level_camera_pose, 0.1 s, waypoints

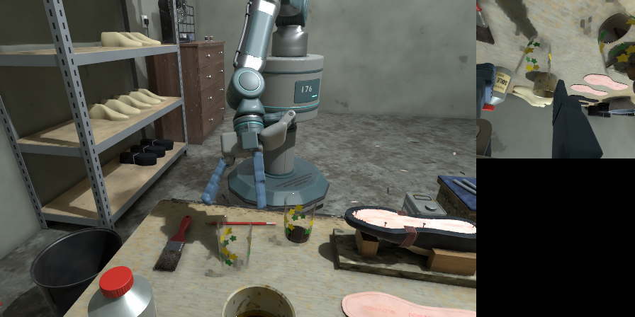R 35 303 458, 9 77 -63, 99 -12 -2, 90. Camera 435, 0 41 91, 100 1 0
R509576365509577437599488498090

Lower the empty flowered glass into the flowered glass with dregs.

R508583359510576436599487500090
